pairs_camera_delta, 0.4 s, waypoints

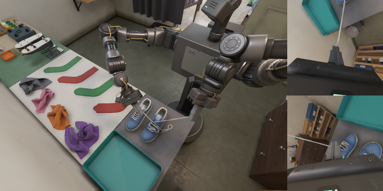R -17 96 734, 50 84 20, -82 40 41, 0. L 200 91 548, -30 85 43, 92 15 35, 0. Base. Camera 920, -4 -56 -83

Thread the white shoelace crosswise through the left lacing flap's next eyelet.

R: position x=-1 y=-1 z=-3 rotation rx=-1.5 ry=-1.6 rz=-0.7 grip=+1 | L: position x=+29 y=-17 z=-67 rotation rx=-5.3 ry=-3.7 rz=+1.8 grip=+1 | base forward=+0 left=+0 turn_left=+0.1
